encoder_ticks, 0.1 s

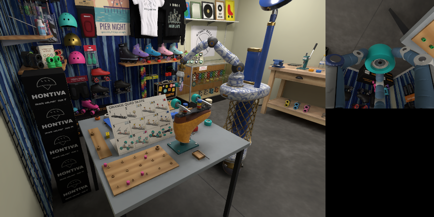R joints 39 43 -16 90 18 37 -70, 426 -436 919, 13 -16 -98, 99 13 11, 52, tips 0 -33 146, 30 16 146, -30 18 146. Torso joints 570. Base. Camera 1504 1026 1424, -47 -78 -40, -86 52 0
2490,2542,1865,3069,2253,2475,1251,52,0,-33,146,30,16,146,-30,18,146,570,0,0,2048

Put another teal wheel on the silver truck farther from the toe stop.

2489,2541,1864,3070,2253,2474,1252,37,0,-21,143,15,7,141,-15,9,141,570,1,56,2012
